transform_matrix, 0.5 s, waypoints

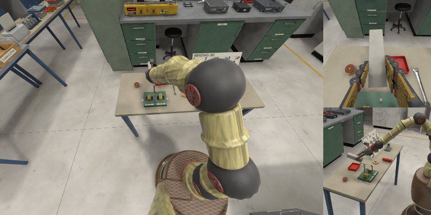R 699 343 968, 75 20 -62, 26 -97 0, 39. Base. Camera 44 202 1556, 51 5 -86, 10 -100 0
matrix: 0.604 0.256 0.755 0.699 0.159 -0.967 0.201 0.343 0.781 -0.002 -0.624 0.968; gripper: 0.039
base: 0.000 0.000 0.000

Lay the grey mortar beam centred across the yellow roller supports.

matrix: 0.433 0.757 0.489 0.652 0.504 -0.653 0.565 0.310 0.747 0.002 -0.665 1.005; gripper: 0.028
